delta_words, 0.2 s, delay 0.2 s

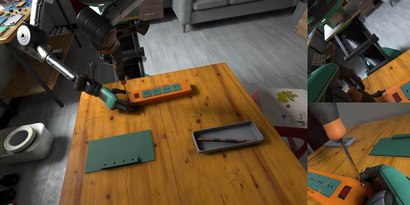R -161 532 477, 76 55 34, 40 1 -92, 68, tips 15 7 124, 24 92 125, 6 90 125, -10 43 56, -22 42 51. L -156 336 449, -5 100 3, 23 4 -97, 24, tips 14 -27 124, 23 -65 125, 6 -67 126, -10 -43 56, -21 -38 54. Base. Camera 1237, -8 77 64, 99 10 0

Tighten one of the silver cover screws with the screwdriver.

R right 0 tipaway 0 close 15t500529496i499484500m500485498r500499500l500500500 L left 2 up 1 away 3 ccw 42 tipright 1 close 15t503473491i498512496m500515494r500500500l501500500
